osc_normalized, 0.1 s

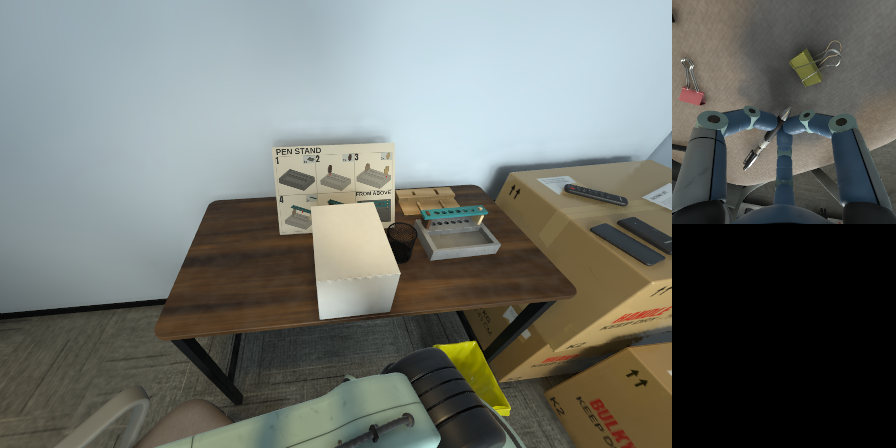R 193 360 484, 8 10 -99, -98 -17 -10, 6, tips 0 -17 132, 6 5 132, -7 5 133. Base. Head -58 42. Camera 33 139 1384, 40 -63 -67, -85 -53 0

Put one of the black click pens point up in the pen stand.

[0.040, -0.027, 0.105, 0.013, 0.007, -0.043, 1.00, 0.000, 0.000, 0.000, 0.000, 0.000, 0.000, 0.000, 0.000, 0.000, 0.000, 0.000, 0.000, 0.000, 0.000]
